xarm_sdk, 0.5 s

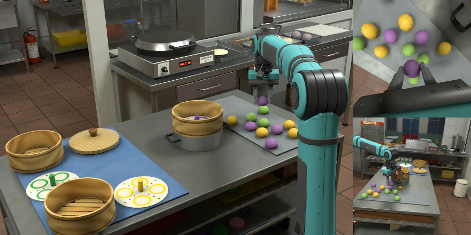R 605 -361 104, 0 0 -100, 67 74 0, 41. Base. Camera -434 774 736, 75 -52 -42, -59 -81 -4
arm.set_servo_cartesian([604.9, -361.0, 103.9, -179.9, 0.3, 138.0])
arm.set_gripper_position(316)
base.move(0.0, 0.0, 0.0)

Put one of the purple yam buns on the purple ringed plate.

arm.set_servo_cartesian([648.7, -245.3, 153.8, -180.2, 0.0, 131.9])
arm.set_gripper_position(313)
